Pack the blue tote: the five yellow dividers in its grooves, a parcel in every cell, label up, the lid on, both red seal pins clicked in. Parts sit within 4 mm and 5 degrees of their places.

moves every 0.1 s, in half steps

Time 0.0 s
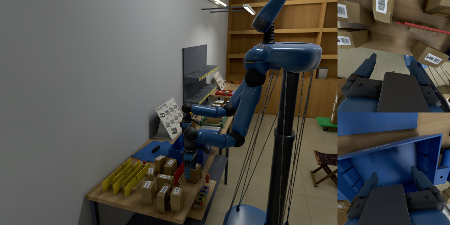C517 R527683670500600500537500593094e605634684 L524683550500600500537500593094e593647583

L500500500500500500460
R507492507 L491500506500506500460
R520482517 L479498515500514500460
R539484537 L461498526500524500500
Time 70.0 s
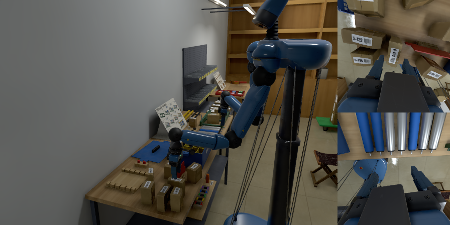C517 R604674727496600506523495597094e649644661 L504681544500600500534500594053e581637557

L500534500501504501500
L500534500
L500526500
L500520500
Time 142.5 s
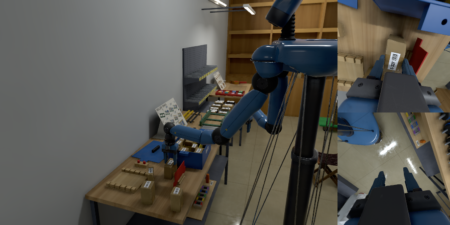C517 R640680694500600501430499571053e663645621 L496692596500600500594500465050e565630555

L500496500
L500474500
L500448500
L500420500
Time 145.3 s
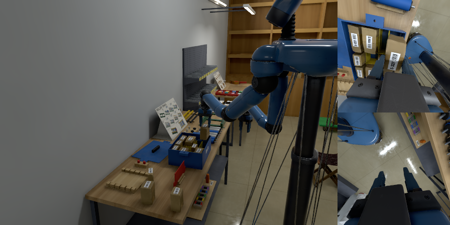C517 R640680694500600501430499571053e663645621 L560660671500600499594500466050e585613596

hold
L500498497500498500500
L500498497
hold
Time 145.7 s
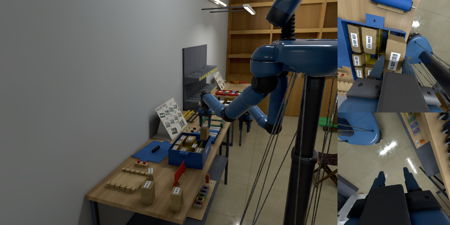C517 R639680694500600501430499571053e663645621 L560660671500600499594500467050e585613596

hold
hold
R500502500 L500502500
R500508500e500508500 L500508500e500510497
R501510499e500514500 L501510499e500516497
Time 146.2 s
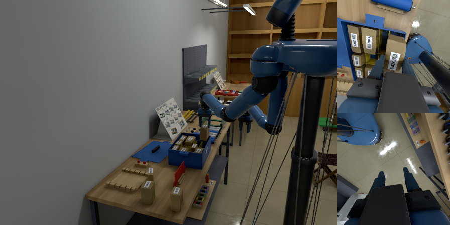C517 R639681694500600501430499571053e663645621 L560661671500600499594500466050e585613596

R501506499
R500500500 L500498500
hold
hold
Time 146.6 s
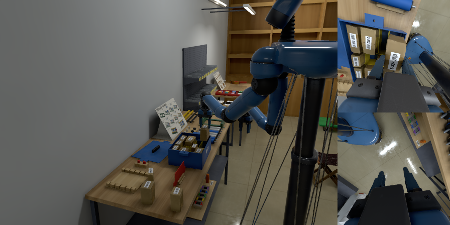C517 R640682694500600501430499571053e663646621 L560662671500600499594500466050e585614596

L500530500
L500558503
L500562503
L499550501
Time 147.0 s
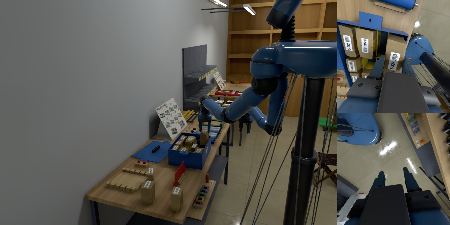C517 R640682694500600501430499571053e663646621 L560672672500600499594500466050e585615596

L496546501501500496500
L493544501499500493500
L494542500499500493500
L494542500499500496500
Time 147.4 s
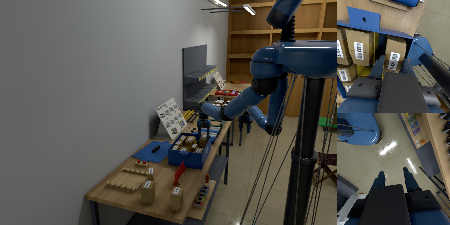C517 R640682694500600501430499571053e663646621 L559683672504600499594495466050e583611598

L499542499
L501536499500500500510
L503520500500500500503
hold
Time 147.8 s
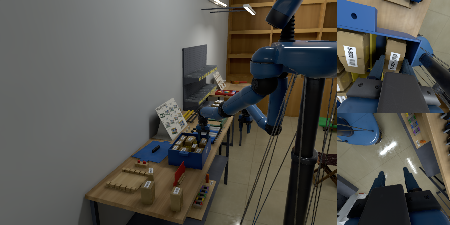C517 R640682694500600501430499571053e663646621 L559691672505600498594494466050e581606601

hold
hold
hold
L503496497
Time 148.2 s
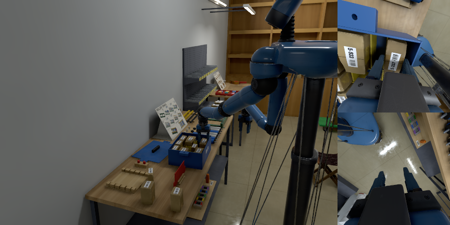C517 R639682694500600501430499571053e663646621 L559691672505600498594495466053e581606601

L500480500
L497462500
L497452500
L494456494
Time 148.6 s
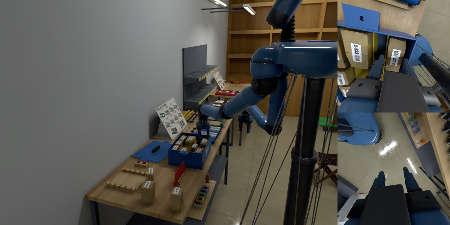C517 R640682694500600501430499571053e663646621 L559684672505600498594495466053e582610599

L481472477500498500500
L463492456500496500500
L444500440500494500500
L433500428500492500500
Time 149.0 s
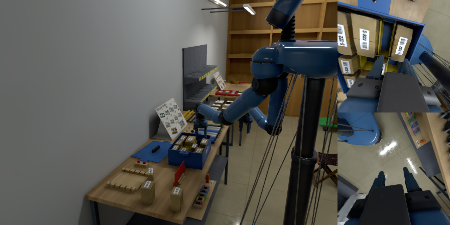C517 R640682694500600501430499571053e663646621 L551680663505600499595495469053e580618591

L431502423500490500500
L431502423500490503500
L432500424500492503500
L433498425499492501500
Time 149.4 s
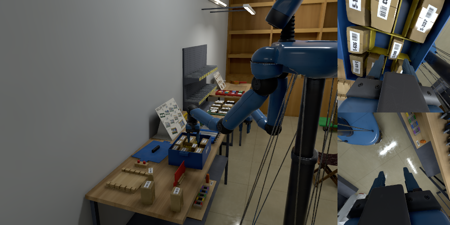C517 R639682694500600501430499571053e663646621 L535680646504600499597496476053e576626579

L432500427499490501500
L432500427500490500500
L432500424500492500500
L432500424500492503500
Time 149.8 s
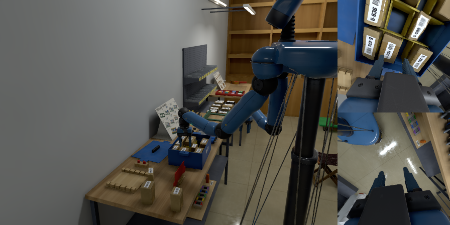C517 R640682694500600501430499571053e663646621 L520680629504600500598496483053e571629570

L432500424500492503500
L432500424499492501500
L433500425499490501500
L432500427500490503500
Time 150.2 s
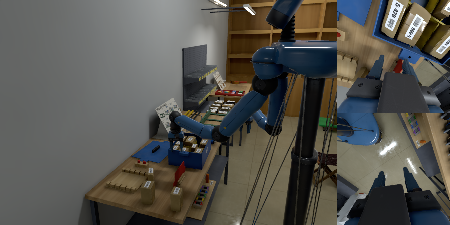C517 R640682694500600501430499571053e663646621 L505680612503600500599497490053e566630563

L430500425500492503500
L432498424499492501500
L432498424499492501500
L430500425500490503500
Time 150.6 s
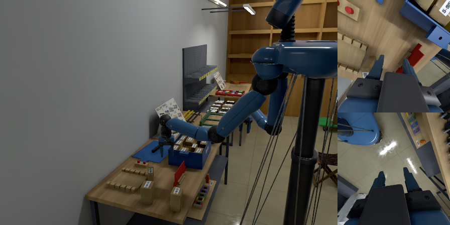C517 R640682694500600501430499571053e663646621 L490680595502600500600498496053e558628557

L432500427500490503500
L433498425500492500500
L433498425500492500500
L436500431500492503500
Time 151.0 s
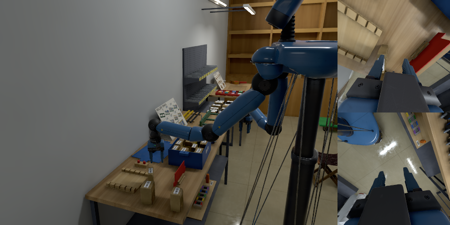C517 R640682694500600501430499571053e663646621 L474680578501600500600499503053e549623551

L451504447500492503500
L468506464
L485504481499498501500
hold
